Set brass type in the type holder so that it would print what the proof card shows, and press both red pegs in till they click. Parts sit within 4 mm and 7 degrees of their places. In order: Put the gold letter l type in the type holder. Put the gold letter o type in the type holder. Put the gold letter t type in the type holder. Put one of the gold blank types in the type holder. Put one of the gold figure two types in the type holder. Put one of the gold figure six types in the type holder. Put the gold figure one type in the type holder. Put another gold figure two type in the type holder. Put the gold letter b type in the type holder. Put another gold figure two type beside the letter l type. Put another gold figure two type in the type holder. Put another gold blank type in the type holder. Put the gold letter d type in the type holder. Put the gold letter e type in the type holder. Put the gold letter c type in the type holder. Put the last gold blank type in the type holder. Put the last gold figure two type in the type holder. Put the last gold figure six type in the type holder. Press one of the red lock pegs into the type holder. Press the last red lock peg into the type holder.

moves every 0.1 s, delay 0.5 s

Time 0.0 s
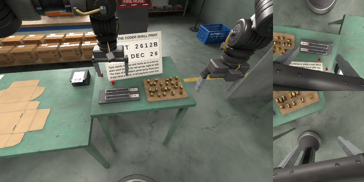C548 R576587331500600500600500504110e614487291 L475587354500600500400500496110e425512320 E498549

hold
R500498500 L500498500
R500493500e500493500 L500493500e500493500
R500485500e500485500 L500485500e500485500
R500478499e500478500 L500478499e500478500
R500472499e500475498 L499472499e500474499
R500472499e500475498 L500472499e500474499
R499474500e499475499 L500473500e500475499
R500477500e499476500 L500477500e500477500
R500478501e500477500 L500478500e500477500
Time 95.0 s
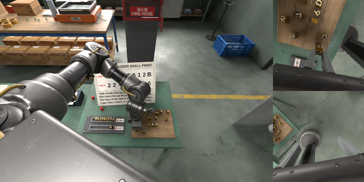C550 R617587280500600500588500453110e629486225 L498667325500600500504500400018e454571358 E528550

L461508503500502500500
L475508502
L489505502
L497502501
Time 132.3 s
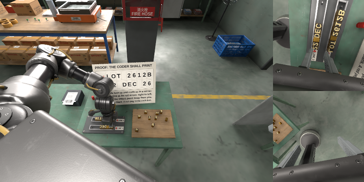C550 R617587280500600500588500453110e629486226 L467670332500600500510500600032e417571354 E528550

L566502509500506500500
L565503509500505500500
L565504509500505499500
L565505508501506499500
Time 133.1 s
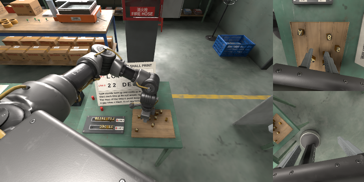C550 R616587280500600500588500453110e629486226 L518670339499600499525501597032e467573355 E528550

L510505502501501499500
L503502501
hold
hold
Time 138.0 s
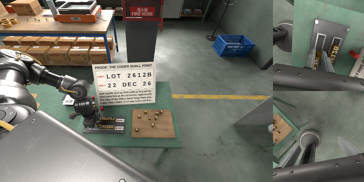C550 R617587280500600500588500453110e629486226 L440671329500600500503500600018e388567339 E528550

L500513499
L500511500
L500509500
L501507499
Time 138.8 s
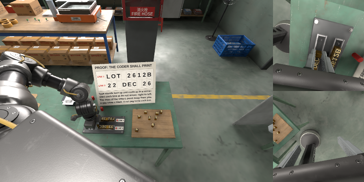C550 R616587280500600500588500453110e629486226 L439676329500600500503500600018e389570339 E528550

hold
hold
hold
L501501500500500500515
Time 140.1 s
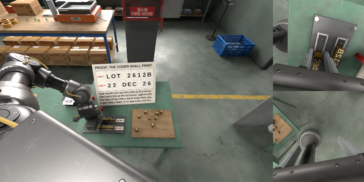C550 R616587280500600500588500453110e629486226 L441679329500600500503500600032e391572340 E528550

L523491505500512500500
L539493510500520501500
L554494513500527501500
L563495516500531500500
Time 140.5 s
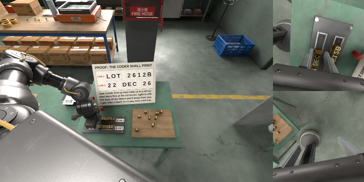C550 R617587280500600500588500453110e629486226 L441673329500600500503500600032e391569341 E528550

L568496516500534500500e569501527
L567497516500535500500e571498522
L567498516500535500500
L566500516500535500500
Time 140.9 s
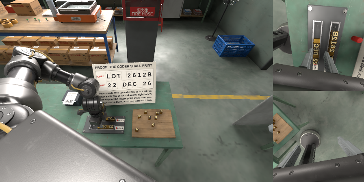C550 R617586280500600500588500453110e630486226 L452670332500600500522500597032e398569346 E528550

L568501516500535500500
L568502516500535500500
L568503516500535500500
L567504516500535500500e565495492
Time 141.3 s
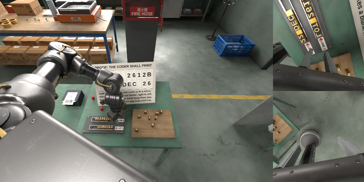C550 R616587280500600500588500453110e629486226 L477669338500600500564500577032e424570356 E528550

L565505515501533499500e565497487
L560506514501531499500e558497484
L548508511500525499500
L532508509500517499500
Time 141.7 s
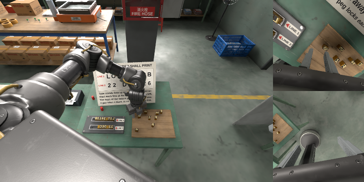C550 R616587280500600500588500453110e629486225 L504669344500600499592501539032e450570358 E528550

L517506505501509499500
L506503502501504500500
hold
hold
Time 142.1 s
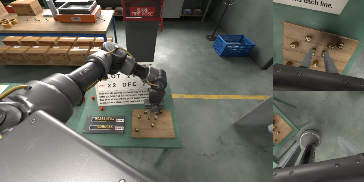C550 R616587280500600500588500453110e629486226 L529672350500600499600500496032e475569354 E528550

hold
L500504500
L500508500
L499512499
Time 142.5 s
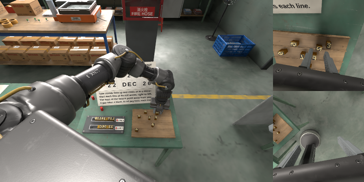C550 R616587280500600500588500453110e629486225 L536673352500600500599500483032e485570350 E528550

L500512500
L500511500
L500508499500500500477
hold
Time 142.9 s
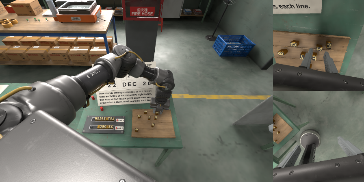C550 R616587280500600500588500453110e629486226 L535674352500600500599500484032e485570350 E528550

L500501500
hold
hold
hold
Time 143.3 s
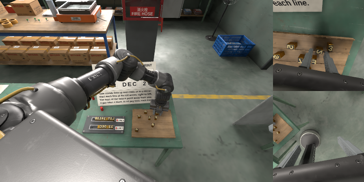C550 R617587280500600500588500453110e629486225 L535679352500600500599500484032e486573348 E528550

L500499500
L500494500
L500488500
L500481500
L499479499
L494482499500502500500
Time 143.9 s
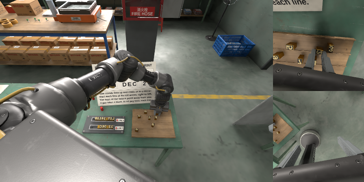C550 R616587280500600500588500453110e629486226 L535679352500600500599500484018e486574348 E528550

L485488497500506500500
L471492493499512500500
L457493491499517500500
L445494488500522500500e454485517
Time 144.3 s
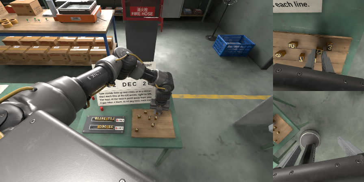C550 R616587280500600500588500453110e629486225 L535675352500600500599500483018e485571349 E528550

L439495486500525500500e451485515
L437494486500526500500e450486512
L437495486499525500500e448489509
L438497486499525500500e447491506
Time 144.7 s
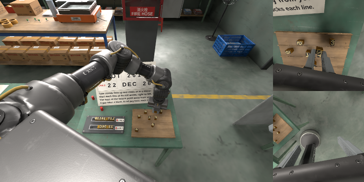C550 R616587280500600500588500453110e629486226 L530670351500600500597500476018e479567353 E528550

L438499485499525501500e441501502
L437499485500526501500e437507497
L436500485500526500500e430511491
L436501486500526500500e432506487
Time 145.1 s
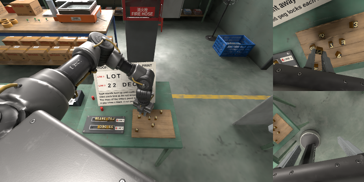C550 R617587280500600500588500453110e629486226 L508668346500600501584500446018e461562359 E528550

L437502486500525500500e432504482
L438503486500526500500e430505475
L439504486500525500500e431506468
L442505487500524501500e438501468
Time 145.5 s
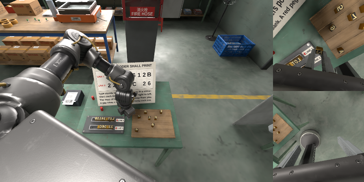C550 R616587280500600500588500453110e629486226 L483667340500600500561500421018e438561360 E528550

L448506488500521500500
L462506491500516500500
L476506494500510500500e474502480
L489504498500505501500e487504490
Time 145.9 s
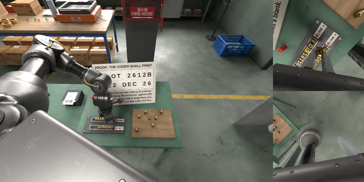C550 R617587280500600500588500453110e629486226 L458668335500600500530500405018e411563353 E528550

hold
hold
hold
L500500499
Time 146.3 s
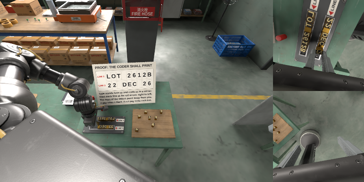C550 R617587280500600500588500453110e629486226 L438670330500600500502500400018e389563341 E528550

L500503499
L500509499
L501513499
L501513499
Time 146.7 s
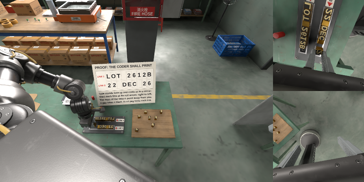C550 R616587280500600500588500453110e629486225 L435671330500600500497500400018e386564338 E528550

L500511500500500499500
L500509500
L500507500
L502504500
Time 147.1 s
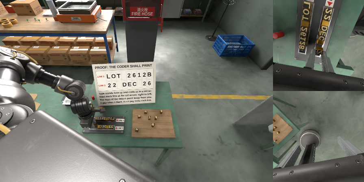C550 R617587280500600500588500453110e629486226 L435672330499600500498500400018e387565339 E528550

L503502500
L503501500
L502501499
hold
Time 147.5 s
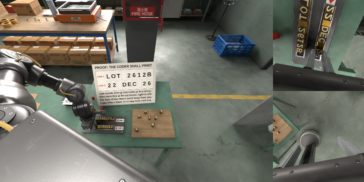C550 R616587280500600500588500453110e629486225 L435677329500600500497500400018e387568338 E528550

L501500499
hold
hold
L501500500500500500514
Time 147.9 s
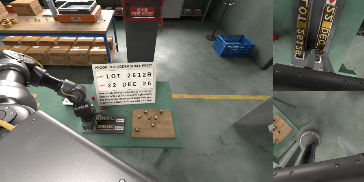C550 R616587280500600500588500453110e629486226 L436679329500600500497500400018e388569339 E528550

hold
hold
hold
hold
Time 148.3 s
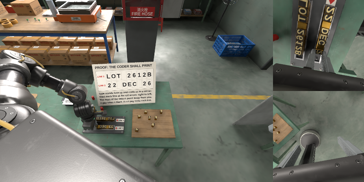C550 R617587280500600500588500453110e629486226 L436679329500600500498500400018e389569339 E528550

L499496500
L499490500
L500485500
L501482500
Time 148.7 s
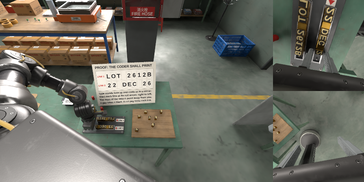C550 R616587280500600500588500453110e629486226 L437679329500600500498500400032e389569340 E528550

L506485501500496500500
L513489504500491500500
L527492508499482500500
L539493512499472500500e540501526
L550494515500465501500e550503531
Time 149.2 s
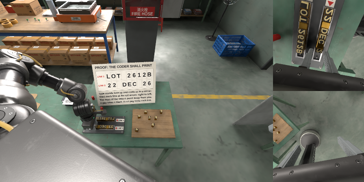C550 R617587280500600500588500453110e629486226 L436675329500600500498500400032e388567339 E528550

L555496516500461501500e556505529
L557497515500459500500e557506524
L557498516500458500500
L557500516500459500500
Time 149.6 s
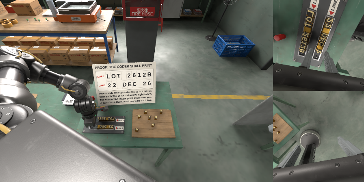C550 R617587280500600500588500453110e629486226 L442670331500600500510500400032e391566342 E528550

L557503516500459500500
L557504516500459500500
L556505516500459500500
L553506515501461500500
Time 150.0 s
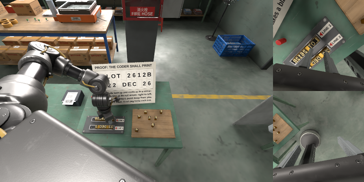C550 R616587280500600500588500453110e629486226 L462669337500600500557500418032e411567353 E528550

L547508513501465500500
L534508509500475500500
L521508506500484500500
L509505504
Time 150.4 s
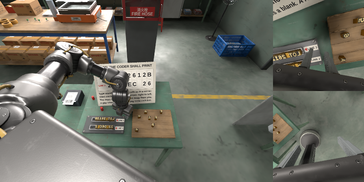C550 R617587280500600500588500453110e629486226 L484670343500600499592500460032e433571357 E528550

L503502502501497500500
L500500500
hold
hold
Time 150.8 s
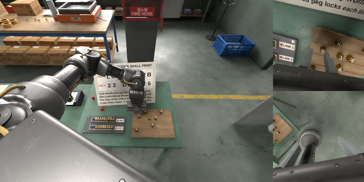C550 R616587280500600500588500453110e629486226 L502673348500600499600500506032e449576357 E528550

L500503500
L500507500
L500511500
L500512500e502505498
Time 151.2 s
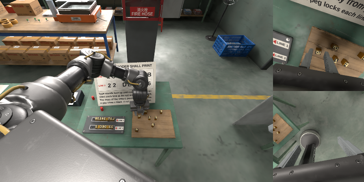C550 R617587280500600500588500453110e629486226 L505674349500600500599500513032e452577356 E528550

L500511500e502503499
L500508500500499499477
hold
L500501500
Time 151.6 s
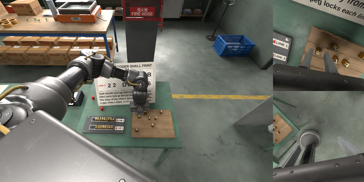C550 R616587280500600500588500453110e629486226 L505675349500600500599500513032e452578356 E528550

hold
L499499500
L499495500
L500488500
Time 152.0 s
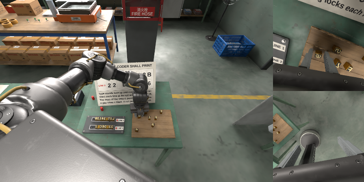C550 R616587280500600500588500453110e629486226 L505679349500600500599500513027e453579356 E528550

L501481500
L500478500
L494482498500497501500
L486487496500493501500
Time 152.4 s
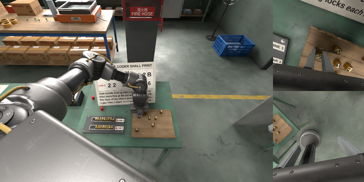C550 R617587280500600500588500453110e629486226 L505679349500600500599500513018e453579356 E528550

L472491492500485500500
L459492489500477500500
L447493486499471500500
L442494485499468500500
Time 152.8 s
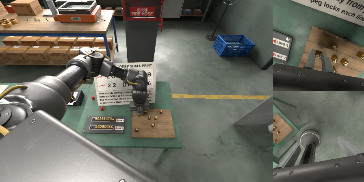C550 R616587280500600500588500453110e629486226 L505672349501600500599499514018e452576357 E528550

L439496483499467500500
L439497483500466500500e441495486
L440498484500466500500e441493482
L441500484500467500500e442493478
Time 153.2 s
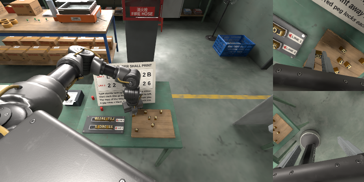C550 R616587280500600500588500453110e629486226 L493669346500600501593500536018e441574357 E528550

L440502483499467501500e440494473
L440504483499467500500e442490469
L443505485500469500500e445488467
L450506486500473500500
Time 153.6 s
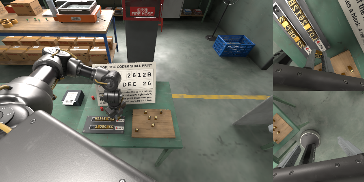C550 R617587280500600500588500453110e629486226 L470667340500600500568499574018e419573354 E528550

L463507490500480500500
L478507494500487500500
L490505498
hold
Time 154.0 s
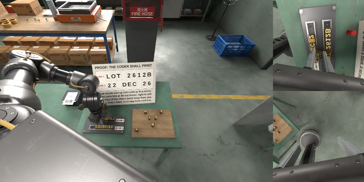C550 R617587280500600500588500453110e629486226 L446668333500600500529500596018e395570344 E528550

L500500500500500500500
hold
hold
L500506499
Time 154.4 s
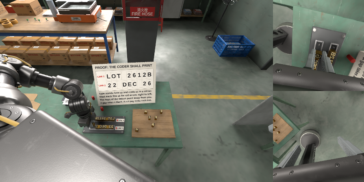C550 R617587280500600500588500453110e629486226 L433671330500600500504500600018e382567334 E528550

L500512499
L500515499
L500513500
L500510500
L500508500
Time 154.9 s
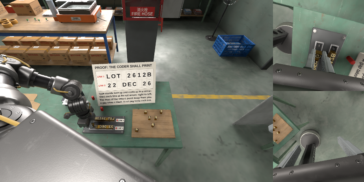C550 R617587280500600500588500453110e629486226 L433671330500600500503500600018e381567333 E528550

L501505499
L502503499
L503501499
L503501499
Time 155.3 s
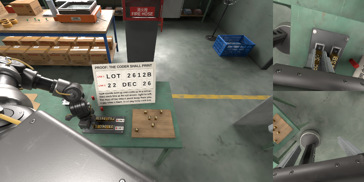C550 R616587280500600500588500453110e629486225 L433676329500600500503500600018e382570333 E528550

L503501499
hold
hold
L501501499500500500514
